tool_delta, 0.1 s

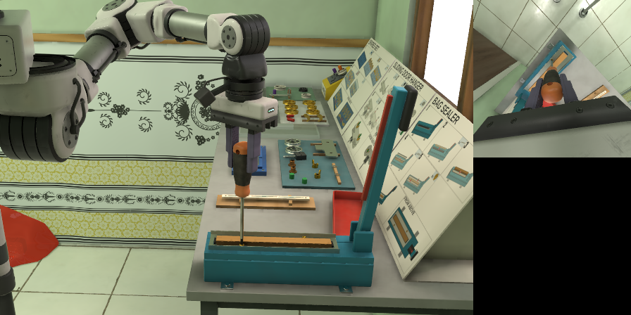R 15 367 936, 0 100 -1, -80 0 61, 31. Base. Camera 1423, 0 36 93, 100 -1 0

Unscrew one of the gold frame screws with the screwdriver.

R500499503499500437490 B500500500
